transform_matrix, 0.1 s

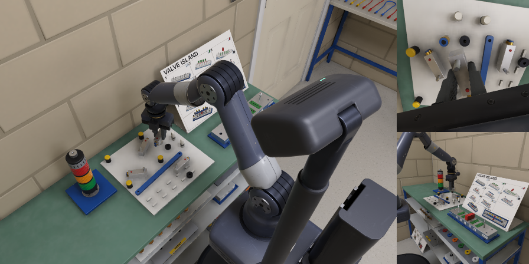R 551 32 923, 1 0 -100, -90 -43 0, 21. Base. Camera -132 506 1904, 46 -46 -76, -71 -71 0
matrix: 0.426 -0.905 0.005 0.551 -0.905 -0.426 -0.004 0.032 0.006 -0.003 -1.000 0.923; gripper: 0.021
base: 0.000 0.000 0.000

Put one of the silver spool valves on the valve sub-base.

matrix: 0.612 -0.791 0.002 0.529 -0.790 -0.612 -0.007 -0.027 0.007 0.003 -1.000 0.933; gripper: 0.000
